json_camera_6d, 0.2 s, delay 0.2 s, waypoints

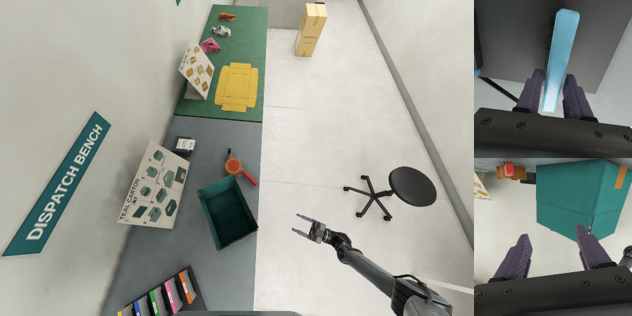R 305 329 812, -91 -34 24, -38 91 -16, 64. L -207 772 663, 0 44 90, 87 -44 21, 32. Base. Head 0 64. Camera 1004, 0 -44 -90
{"right": {"position": [0.305, 0.329, 0.812], "rotation": [0.163, 0.237, 0.958, -0.383, 0.910, -0.159], "gripper": 0.064}, "left": {"position": [-0.207, 0.772, 0.663], "rotation": [-0.491, -0.783, 0.383, 0.871, -0.442, 0.215], "gripper": 0.032}, "base": [0.000, 0.000, 0.000], "head": [-0.001, 1.120]}

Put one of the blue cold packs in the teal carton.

{"right": {"position": [0.305, 0.329, 0.812], "rotation": [0.164, 0.242, 0.956, -0.385, 0.908, -0.164], "gripper": 0.064}, "left": {"position": [-0.208, 0.772, 0.662], "rotation": [-0.491, -0.782, 0.385, 0.871, -0.442, 0.214], "gripper": 0.028}, "base": [0.000, 0.000, 0.000], "head": [-0.005, 1.120]}
